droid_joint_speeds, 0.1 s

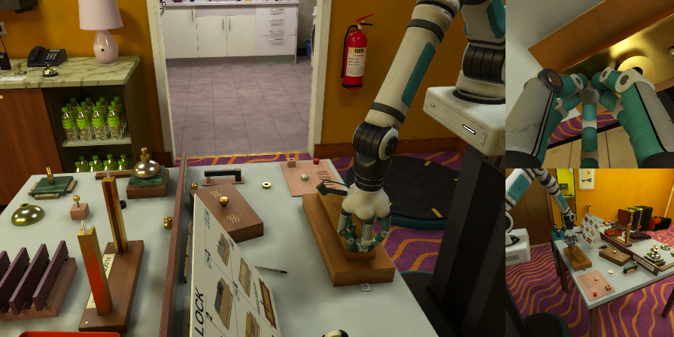R joints -35 43 104 0 33 -153, 488 306 82, 0 0 -100, -99 -13 0, 20, tips 0 -17 147, 17 -6 147, 11 14 147, -11 14 147, -18 -5 147. Torso joints 775. Base. Camera 808 1014 662, -9 -88 -47, -99 11 -1

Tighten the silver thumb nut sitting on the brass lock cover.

[0.00, 0.01, 0.01, 0.00, -0.02, 1.87, 0.98, 0.000, 0.000, 0.000, 0.000, 0.000, 0.000, 0.000, 0.000, 0.000, 0.000, 0.000, 0.000, 0.000, 0.000, 0.000, 0.000, 0.000, 0.000, 0.00]
